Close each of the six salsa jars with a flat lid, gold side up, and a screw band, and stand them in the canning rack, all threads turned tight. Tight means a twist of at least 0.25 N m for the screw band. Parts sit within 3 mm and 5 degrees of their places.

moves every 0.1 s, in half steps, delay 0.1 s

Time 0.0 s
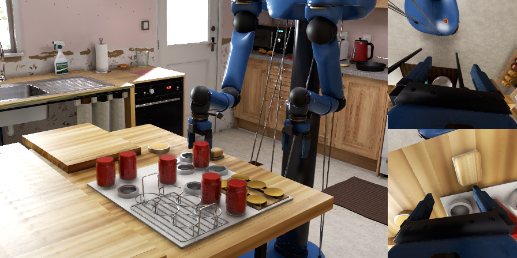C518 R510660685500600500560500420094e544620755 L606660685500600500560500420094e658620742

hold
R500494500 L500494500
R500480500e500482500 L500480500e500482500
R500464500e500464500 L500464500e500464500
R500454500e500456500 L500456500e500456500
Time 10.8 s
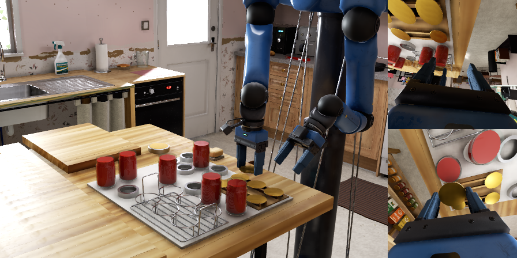C518 R547633575500600500440500580063e558594652 L574631575441573467549500413076e655614655

hold
hold
hold
R494502495
R485502489
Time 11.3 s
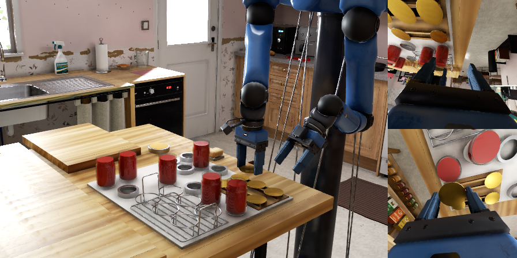C518 R547633575500600500439500580063e558593652 L574631575441573467549500413076e655614655

R475502483
R470502480
R469506478
R472508478
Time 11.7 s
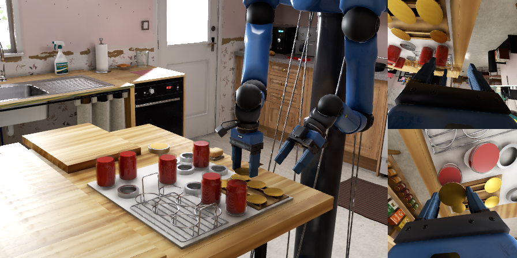C518 R542634571500600500439500580063e556590649 L574631575441573467549500413076e655614655

R480512483
R487516489
R495514496
R497510500
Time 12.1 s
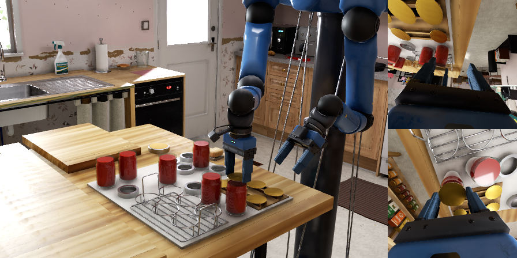C518 R537637567500600500439500580063e553586646 L574631575441573467549500413076e655614655

R500508500
R500504500500500500510
hold
hold
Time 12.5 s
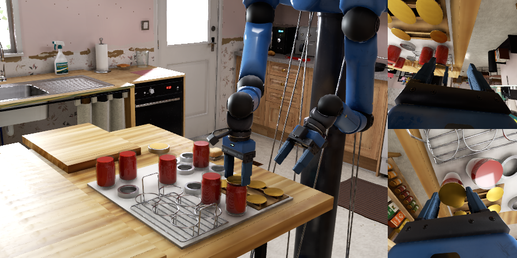C518 R537639567500600500439500580063e553586646 L574631575441573467549500413076e655614655

hold
hold
hold
hold
R501496502
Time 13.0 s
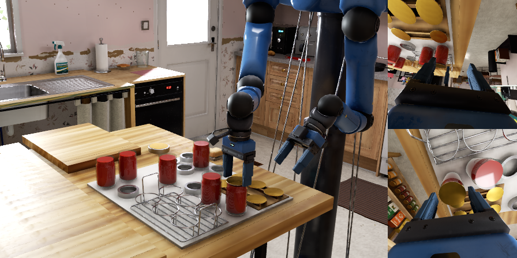C518 R537639567500600500439500580073e553586646 L574631575441573467549500413076e655614655

R500490503
R499484516
R496480535498504501507
R491486566494516502500
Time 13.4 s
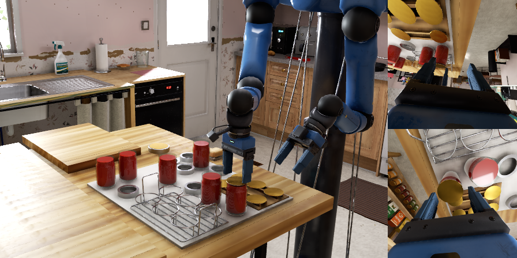C518 R537636570500600499440501580073e553587647 L574631575441573467549500413076e655614655

R485498592491528501500
R483508609488534501500
R484512613486538501500
R483516616490540500500
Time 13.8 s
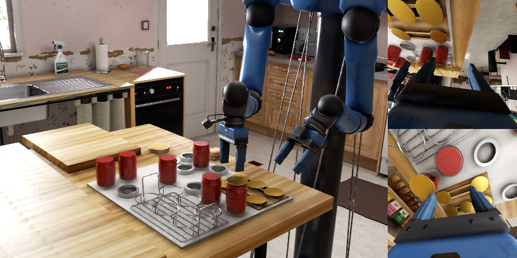C518 R534636590498600491458507590080e555603664 L574631575441573467549500413076e655614655

R483518616494540499500
R485522615498540497500
R485526615500540497500
R485532615500540497500
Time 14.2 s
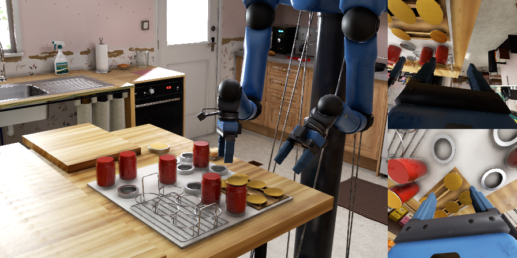C518 R530640615496599487487512598080e558614688 L574631575441573467549500413076e655614655

R484536611502538496500
R488542593505528496500
R491546573509516496500
R496542545514508495500
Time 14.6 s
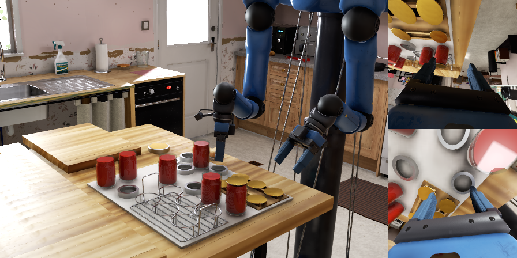C518 R528648637495599490511511599080e564619708 L574630576441573467549500413076e655614655

R499532523517502493500
R500520507512500493500
R500510500508500497500
hold
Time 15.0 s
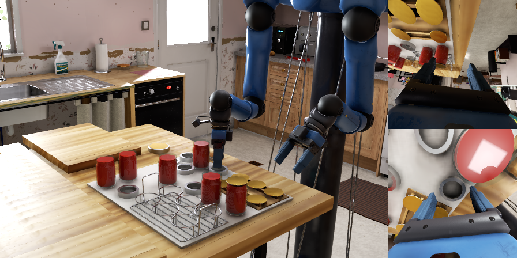C518 R527655642500600499514501599080e565619710 L574631575441573467549500413076e655614655

hold
hold
hold
R501510502
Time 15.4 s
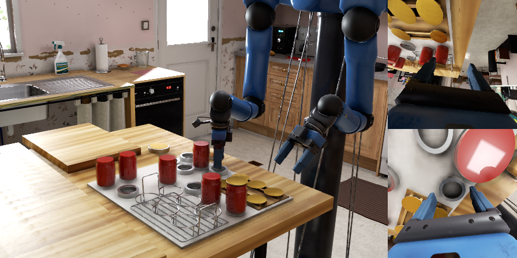C518 R527655642500600500514500599080e565619709 L574630576441573467549500413076e655614655

R501520502
R501526502
R500528500
R500526500
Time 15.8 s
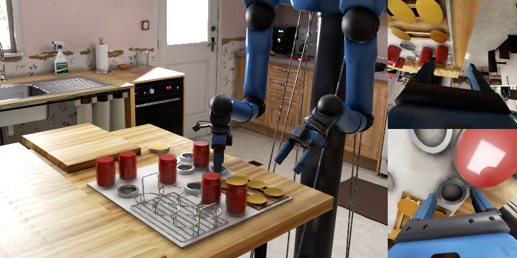C518 R528659642500600501514499599080e565619710 L574631575441573467549500413076e655614655

R500518500
R500510500
R500506500500500500483
hold
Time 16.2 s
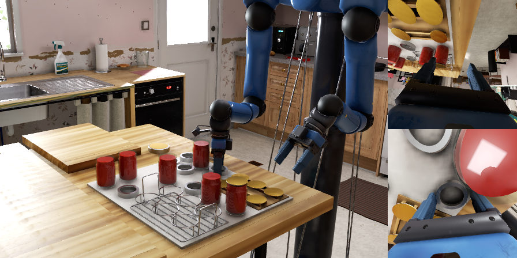C518 R527663642500600500514500599080e566619711 L574631575441573467549500413076e655614655

hold
hold
hold
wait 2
R500494500
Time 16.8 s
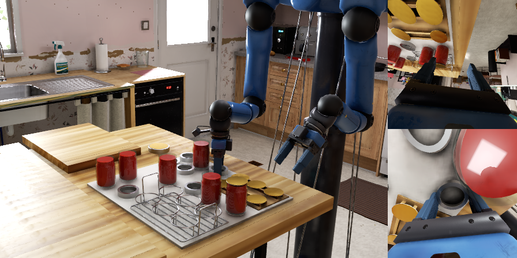C518 R527663642500600500514500599069e566619711 L574631575441573467549500413076e655614655

R499486498498500501500
R501468487494496502500
R504450472492488503500
R508440443492470506500
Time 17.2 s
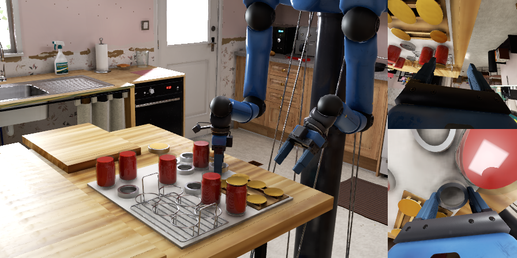C518 R528658640499600497511503599069e566619710 L574631575441573467549500413076e655614655

R510440416492452506500
R514448401494444505500
R515454395498440504500
R516458392501440504500
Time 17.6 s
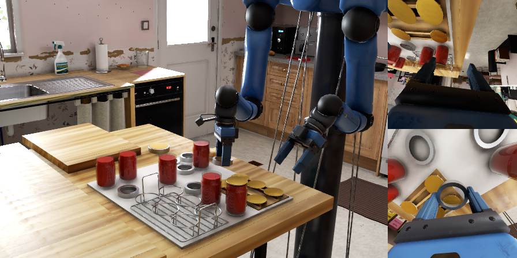C518 R530646622497600492475507597069e561617698 L574630575441573467549500413076e655614655

R516460392500440503500
R517464394500440503500
R516466392501440504500
R517470394504440502500
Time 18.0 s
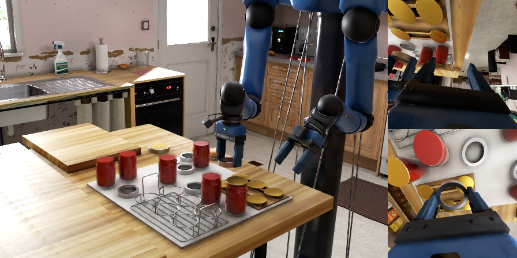C518 R534638598498600492434504575069e556610677 L574631575441573467549500413076e655614655

R516472397507444500500
R515478405507458500500
R513488419507476500500
R507498445504488499500
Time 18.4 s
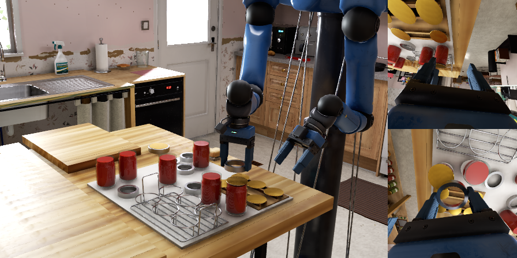C518 R537632576500600498411501546069e554596655 L574631575441573467549500413076e655614655

R505504469502496499500
R502508486
R499504496500502500500
hold
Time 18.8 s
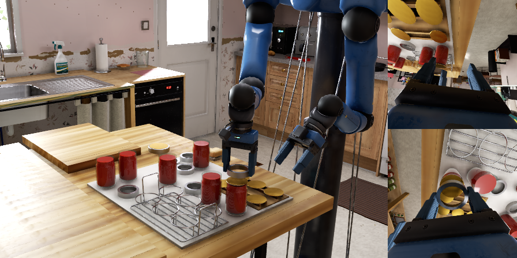C518 R538633569500600500410500543069e554587647 L574631575441573467549500413076e655614655

hold
R500502500
hold
hold
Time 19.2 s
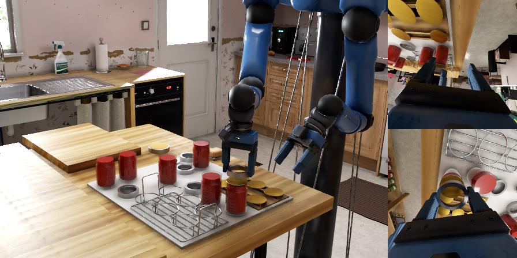C518 R538634569500600500410500543069e554587647 L574631575441573467549500413076e655614655

hold
R498500497
R497502492
R496506491
R496510491
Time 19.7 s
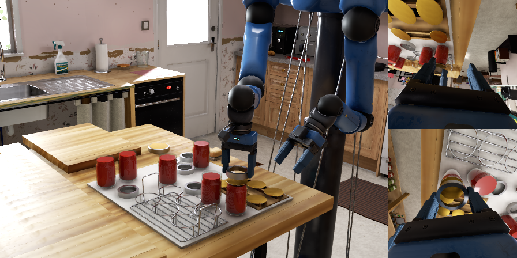C518 R538634568500600500410500543069e554586646 L574630575441573467549500413076e655614655

R498514494
R499516498
R500514500
R501512502
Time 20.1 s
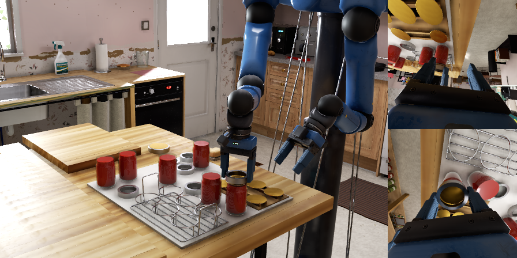C518 R537638567500600500410500543069e553585645 L574631575441573467549500413076e655614655

R501508502
R500504500
hold
hold
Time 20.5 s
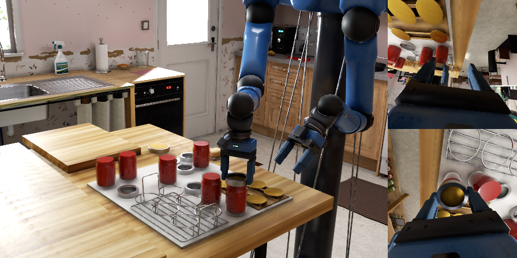C518 R537639567500600500410500543069e553586645 L574631575441573467549500413076e655614655

hold
R501504502
R501508502500502500500
R500506500500518500500
R500506500500540500500
